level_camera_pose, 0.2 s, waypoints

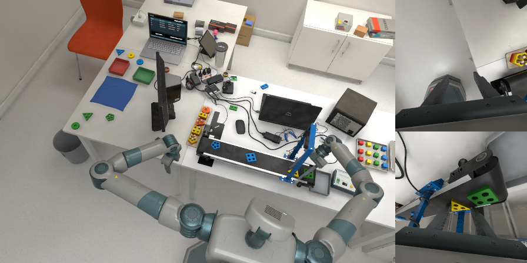R 601 1534 657, -61 71 -36, 50 -1 -87, 65. L -96 1509 679, 1 100 0, 49 0 87, 77. Base. Camera 1627, 2 86 51, 100 -3 0
R650883414439571464550499413065 L476877420501600500549500587077 B500500500

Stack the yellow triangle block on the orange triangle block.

R650883414439571464550499413027
